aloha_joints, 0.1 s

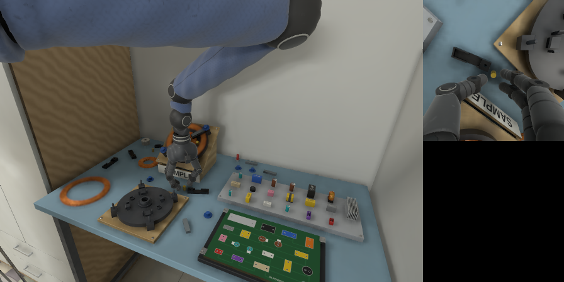R joints 93 31 -124 107 -60 -7 22, 682 -194 30, 0 -1 -100, -77 64 0, 24, tips 0 -24 177, 15 22 178, -15 22 178. Torso joints 855. Base. Camera 87 -697 583, 76 48 -44, 54 -84 1
[1.629, 0.547, -2.160, 1.859, -1.053, -0.114, 0.392, 0.16, 0.000, -0.024, 0.177, 0.015, 0.022, 0.178, -0.015, 0.022, 0.178, 0.855, 0.000, 0.000, 0.000]

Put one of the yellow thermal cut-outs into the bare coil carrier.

[1.616, 0.554, -2.143, 1.859, -1.066, -0.124, 0.387, 0.16, 0.000, -0.024, 0.177, 0.015, 0.022, 0.178, -0.015, 0.022, 0.178, 0.849, 0.000, 0.000, 0.000]
